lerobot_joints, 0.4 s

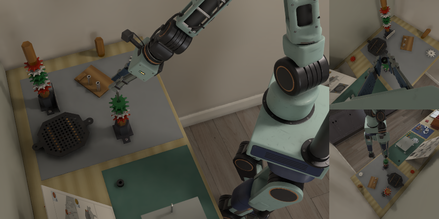R joints 40 17 63 132 -87 19 -93, 517 129 1075, 60 11 -80, 18 -98 0, 21. Torso joints 422. Base. Camera 89 828 2111, 21 -53 -83, -93 -37 0
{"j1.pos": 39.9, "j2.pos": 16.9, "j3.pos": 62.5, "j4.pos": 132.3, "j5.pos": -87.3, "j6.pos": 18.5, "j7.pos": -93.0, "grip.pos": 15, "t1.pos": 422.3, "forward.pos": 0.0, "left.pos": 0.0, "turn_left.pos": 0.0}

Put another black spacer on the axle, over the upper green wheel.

{"j1.pos": 38.9, "j2.pos": 17.7, "j3.pos": 61.7, "j4.pos": 132.5, "j5.pos": -90.0, "j6.pos": 18.9, "j7.pos": -90.5, "grip.pos": 11, "t1.pos": 422.2, "forward.pos": 0.0, "left.pos": 0.0, "turn_left.pos": 0.0}
